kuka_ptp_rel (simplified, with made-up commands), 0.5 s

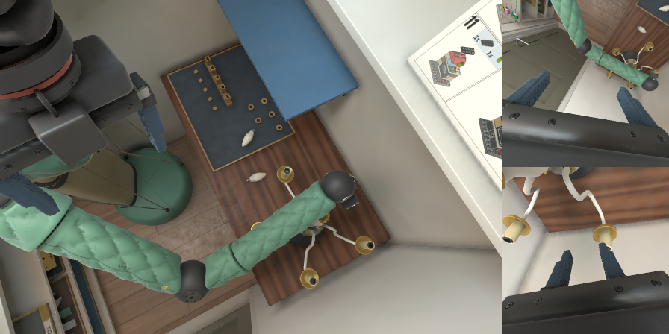R joints 44 32 -35 88 36 -87 5, 952 -301 300, 43 0 -90, -34 92 -17, 43. L joints 124 1 -71 91 126 -89 43, 464 -316 933, -6 -28 -96, 83 51 -20, 110. Torso joints 916. Base. Camera 601 -399 1215, 5 24 -97, 99 -11 2

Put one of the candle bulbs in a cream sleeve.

R: PTP_REL {A1 0.21, A2 -4.86, A3 -9.35, A4 -3.78, A5 -2.40, A6 3.89, A7 -12.82}
L: PTP_REL {A1 0.01, A2 -0.06, A3 -0.02, A4 -0.06, A5 -0.01, A6 0.00, A7 -0.01}
